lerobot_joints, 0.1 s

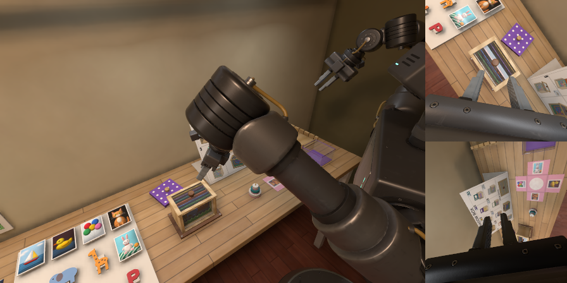R joints 14 122 45 141 -72 35 95, 341 -360 412, 57 8 -82, -79 33 -52, 18. L joints 131 13 -119 111 -71 5 24, 562 166 244, 45 18 -88, 37 -93 0, 44. Torso joints 662. Base. Camera 202 577 721, 50 -67 -55, -82 -57 -5
{"right_j1.pos": 14.4, "right_j2.pos": 121.8, "right_j3.pos": 44.9, "right_j4.pos": 141.0, "right_j5.pos": -71.9, "right_j6.pos": 34.7, "right_j7.pos": 94.9, "right_grip.pos": 17, "left_j1.pos": 131.1, "left_j2.pos": 13.3, "left_j3.pos": -119.2, "left_j4.pos": 111.4, "left_j5.pos": -71.5, "left_j6.pos": 4.6, "left_j7.pos": 23.7, "left_grip.pos": 40, "t1.pos": 661.6, "forward.pos": 0.0, "left.pos": 0.0, "turn_left.pos": 0.0}

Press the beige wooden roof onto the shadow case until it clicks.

{"done": true}
